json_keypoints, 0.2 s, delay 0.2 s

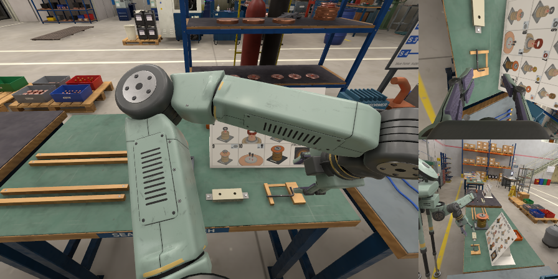R 515 -258 177, 50 -2 -87, 87 -2 50, 60. Base. Head -4 40. Camera 241 -5 538, 76 -5 -64, -6 -100 0
{"arm": {"points": [455.3, -256.4, 281.4, 480.7, -257.5, 157.4, 550.0, -259.0, 197.5]}, "base": [0.0, 0.0, 0.000], "head": [-0.062, 0.699]}

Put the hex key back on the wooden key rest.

{"done": true}
